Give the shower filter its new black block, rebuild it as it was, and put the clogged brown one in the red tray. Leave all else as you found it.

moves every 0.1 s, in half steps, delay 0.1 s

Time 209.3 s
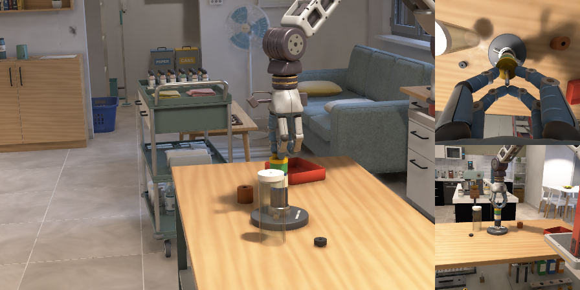C513 R536595648500600500477500597025t518479647i518520647m482507642r482493642e600479693

R500500500t500500499i500501500m500500499r500500499
Rm500501500r500499500
Rt500496500i500505500m500505501r500495501
Rt501491500i500508500m500515503r500485503
Rt501490500i500509500m500519504r500481504
Rt501494500i500505500m500516503r500484503
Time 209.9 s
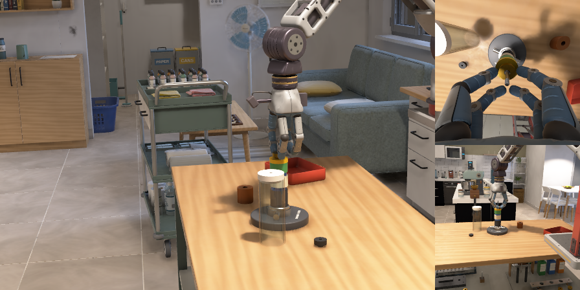C513 R536595648500600500477500597038t518472646i518527647m482516644r482484644e600479693

Rt500499500m500510502r500490502
R500494500t500500501i500502500m500506501r500494501
R500482500t500496500i500505500m500507500r500493500
R500462500t500493500i500508500m500509500r500490500
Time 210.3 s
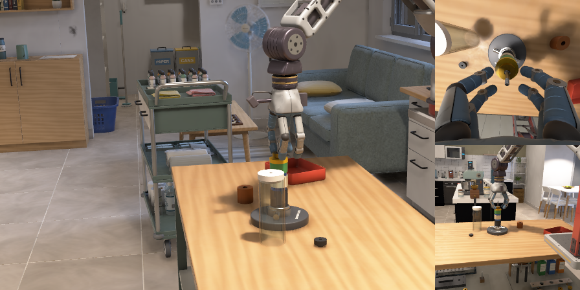C513 R536595648500600500477500597046t519469647i518531647m482529646r482471646e601478693

R500440500t500490500i500510500m500511500r500489500
R499430497t500489500i500511500m500512500r500488500
R499434495500496500500t500489500i500512500m500512500r500488500
R493450480500484500500t500491500i500510500m500510500r500490500
